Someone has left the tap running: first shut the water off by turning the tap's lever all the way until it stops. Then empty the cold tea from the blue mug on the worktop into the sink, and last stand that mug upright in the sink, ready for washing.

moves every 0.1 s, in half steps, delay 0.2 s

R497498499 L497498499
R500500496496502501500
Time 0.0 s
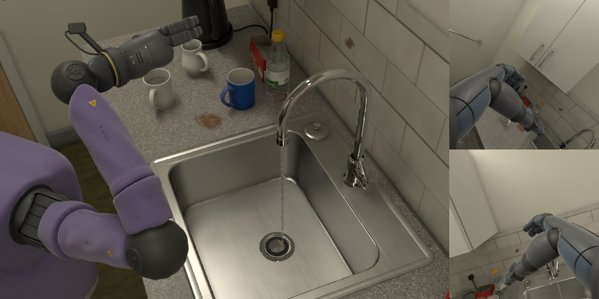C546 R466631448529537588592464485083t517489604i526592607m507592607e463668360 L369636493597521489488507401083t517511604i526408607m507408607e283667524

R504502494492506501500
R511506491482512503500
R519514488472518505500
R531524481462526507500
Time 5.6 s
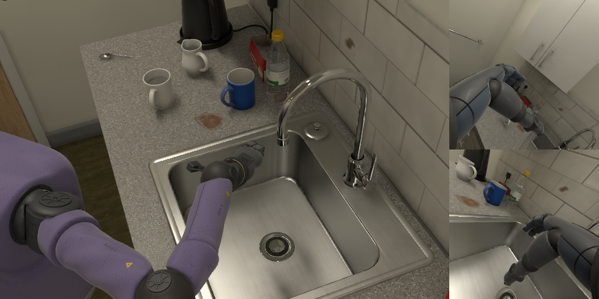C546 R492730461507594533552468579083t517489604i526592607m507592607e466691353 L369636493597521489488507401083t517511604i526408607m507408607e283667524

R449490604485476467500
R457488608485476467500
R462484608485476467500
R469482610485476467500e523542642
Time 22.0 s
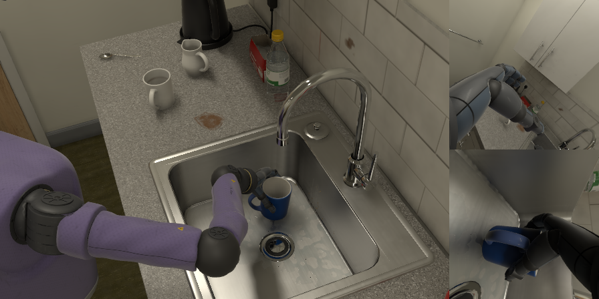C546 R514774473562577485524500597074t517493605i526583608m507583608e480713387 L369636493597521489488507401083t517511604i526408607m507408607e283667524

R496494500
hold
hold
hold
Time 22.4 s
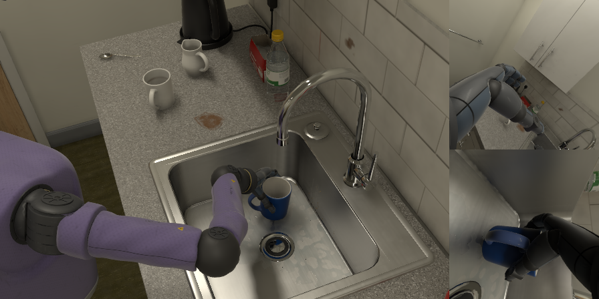C546 R514774473562577485524500597074t517493605i526583608m507583608e480713387 L369636493597521489488507401083t517511604i526408607m507408607e283667524

R497498499
R497502499
R496502500
hold
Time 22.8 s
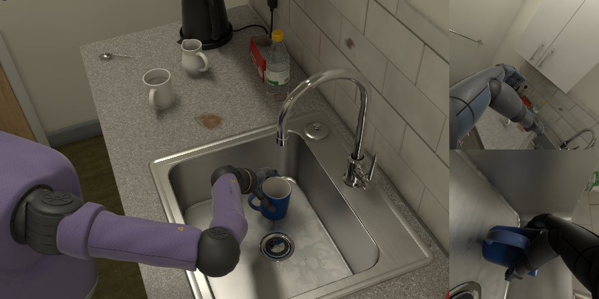C546 R514775473562577485524499597074t517493605i526583608m507583608e480713387 L369636493597521489488507401083t517511604i526408607m507408607e283667524

hold
hold
R499500498t499518503i500482499m500491500
Rt500506501i500494500m500497500
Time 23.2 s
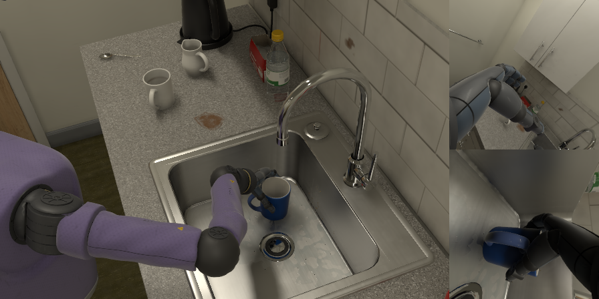C546 R513775473562577485524499597074t516493605i526583608m507583608e480713387 L369636493597521489488507401083t517511604i526408607m507408607e283667524

Rt500499499i500501500m500501500
R499500498t500496498i500503500m500503500
Rt500495498i500505500m500505500
Rt499490495i500512496m500514495
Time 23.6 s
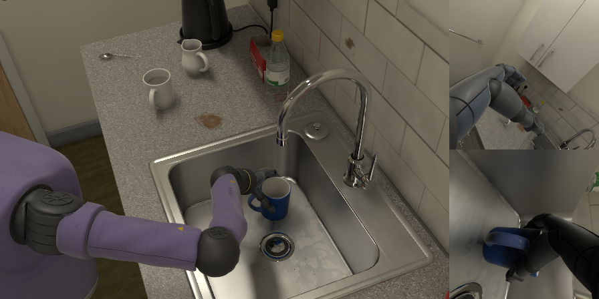C546 R513775473562577485524499597078t516492604i526585608m507585608e480713387 L369636493597521489488507401083t517511604i526408607m507408607e283667524

Rt498490495i500511495
Rt499492496i500509496
Rt501494497
Rt503496498
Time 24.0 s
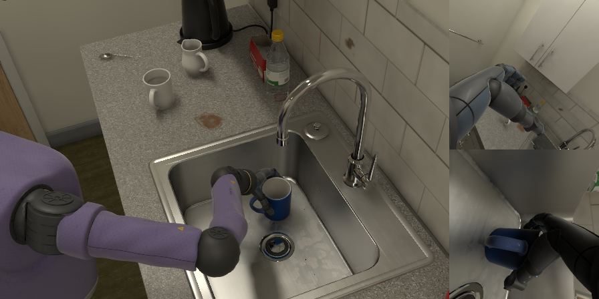C546 R514775473562577485524500597083t515481600i526597603m507597603e480713387 L369636493597521489488507401083t517511604i526408607m507408607e283667524

hold
R497490499t502498499
R496482500
R494472500t502502501
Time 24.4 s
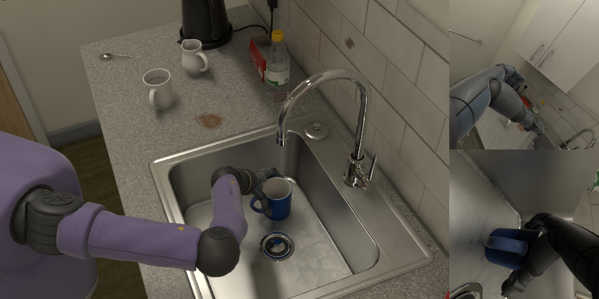C546 R514775473562577485524500597083t518477598i526599603m507599603e480713387 L369636493597521489488507401083t517511604i526408607m507408607e283667524

R492464501t500505503
R489454500
R487444501
R486436503t499501501
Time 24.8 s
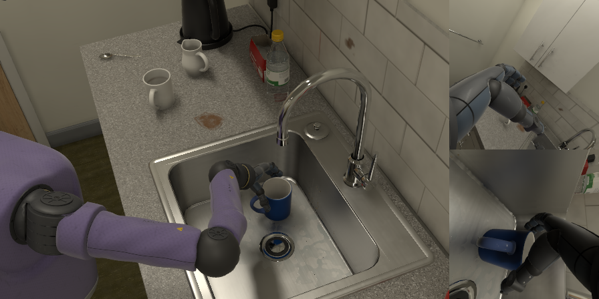C546 R512766474562577485524499597083t518481600i526599603m507599603e480711386 L369636493597521489488507401083t517511604i526408607m507408607e283667524

R488428507t499501500
R488422507
R489414509
R487408512
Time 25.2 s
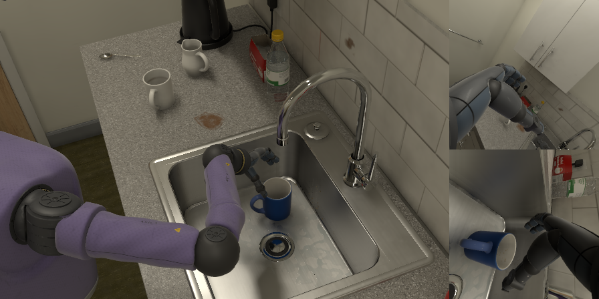C546 R510753475562577485524500597083t517482600i526599603m507599603e481708385 L369636493597521489488507401083t517511604i526408607m507408607e283667524

R486404514
R486402514e505480528
R486404514
R487416512
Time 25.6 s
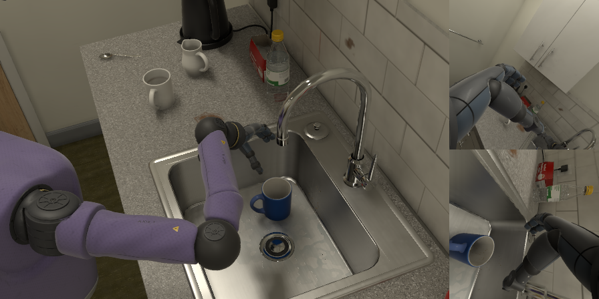C546 R507733478562577485524500597083t517482600i526599603m507599603e481704387 L369636493597521489488507401083t517511604i526408607m507408607e283667524

R490434508
R493450505
R494466502
R496482501
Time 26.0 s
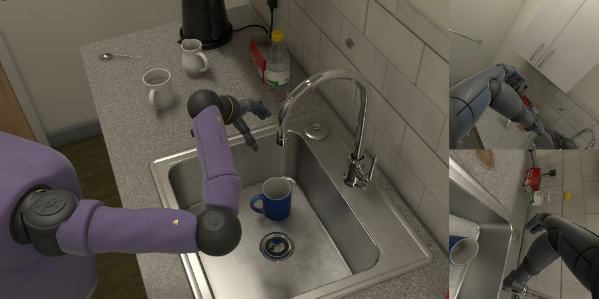C546 R506719480562577485524500597083t517482600i526599603m507599603e482702392 L369636493597521489488507401083t517511604i526408607m507408607e283667524

hold
hold
hold
hold
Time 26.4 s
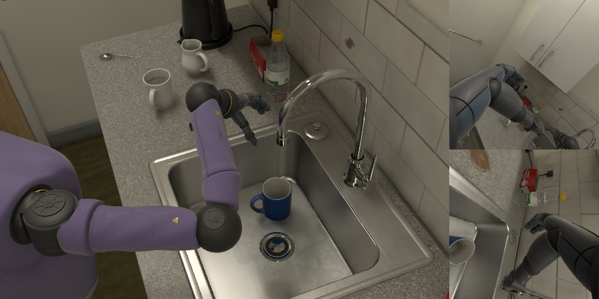C546 R505717480562577485524500597083t517482600i526599603m507599603e482701393 L369636493597521489488507401083t517511604i526408607m507408607e283667524

R497498499
hold
R497498499
hold
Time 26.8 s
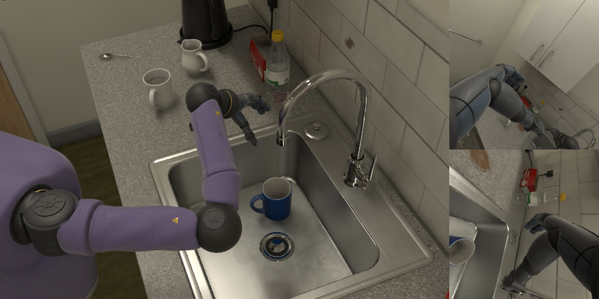C546 R505717480562577485524500597083t517482600i526599603m507599603e482701393 L369636493597521489488507401083t517511604i526408607m507408607e283667524

hold
hold
hold
hold
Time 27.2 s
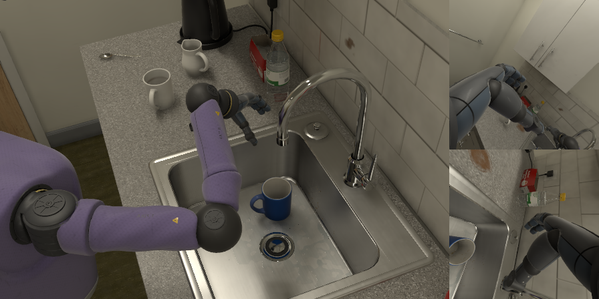C546 R505717480562577485524500597083t517482600i526599603m507599603e482701393 L369636493597521489488507401083t517511604i526408607m507408607e283667524

hold
hold
hold
hold
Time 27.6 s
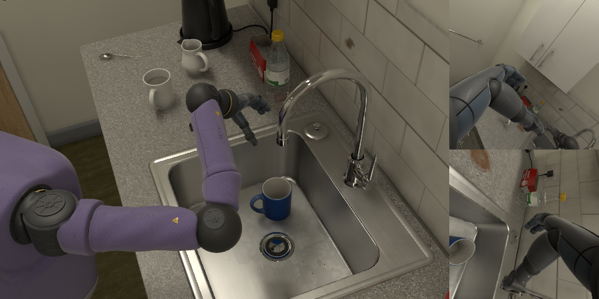C546 R505717480562577485524500597083t517482600i526599603m507599603e482701393 L369636493597521489488507401083t517511604i526408607m507408607e283667524

hold
hold
hold
hold
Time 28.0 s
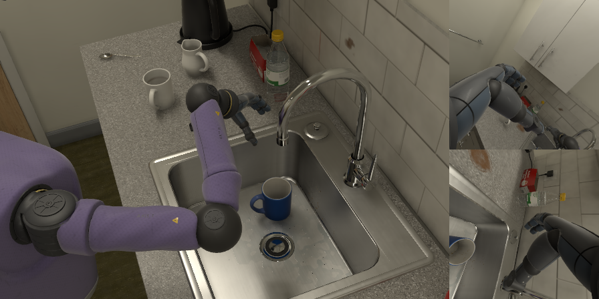C546 R505717480562577485524500597083t517482600i526599603m507599603e482701393 L369636493597521489488507401083t517511604i526408607m507408607e283667524

hold
hold
hold
hold
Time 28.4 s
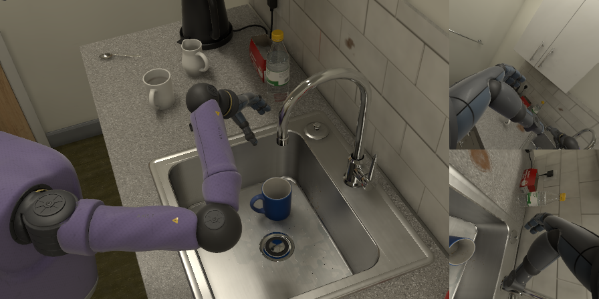C546 R505717480562577485524500597083t517482600i526599603m507599603e482701393 L369636493597521489488507401083t517511604i526408607m507408607e283667524

done
